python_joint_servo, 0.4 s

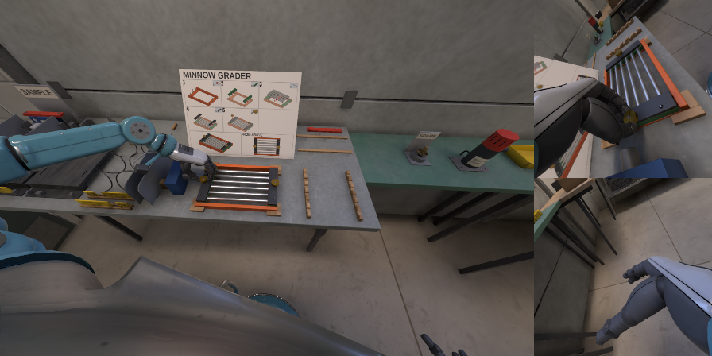R joints -29 74 -54 124 -49 -76 -132, 212 -398 783, 84 22 -49, 0 -91 -42, 96, tips 15 -12 123, 21 106 124, 4 106 125. L joints 46 80 -57 106 104 -47 -48, 420 349 896, 0 0 -100, -52 86 0, 16, tips 19 -31 124, 23 -67 126, 6 -57 123. Torso joints 320. Base. Head 18 52. Camera 136 25 1368, 58 19 -79, 32 -95 0
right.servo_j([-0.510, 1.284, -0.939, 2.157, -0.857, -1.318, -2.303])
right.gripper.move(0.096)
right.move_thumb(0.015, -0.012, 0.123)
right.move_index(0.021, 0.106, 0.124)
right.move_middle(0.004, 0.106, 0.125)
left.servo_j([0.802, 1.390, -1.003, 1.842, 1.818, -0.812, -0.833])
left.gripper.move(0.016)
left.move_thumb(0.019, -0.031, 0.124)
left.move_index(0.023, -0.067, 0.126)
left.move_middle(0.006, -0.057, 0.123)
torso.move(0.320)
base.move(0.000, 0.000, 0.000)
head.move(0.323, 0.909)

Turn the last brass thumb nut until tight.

right.servo_j([-0.511, 1.283, -0.939, 2.156, -0.859, -1.318, -2.302])
left.servo_j([0.803, 1.389, -1.004, 1.851, 1.819, -0.824, -0.833])
left.gripper.move(0.021)
left.move_thumb(0.019, -0.028, 0.124)
left.move_index(0.023, -0.069, 0.126)
left.move_middle(0.006, -0.061, 0.124)
head.move(0.321, 0.909)
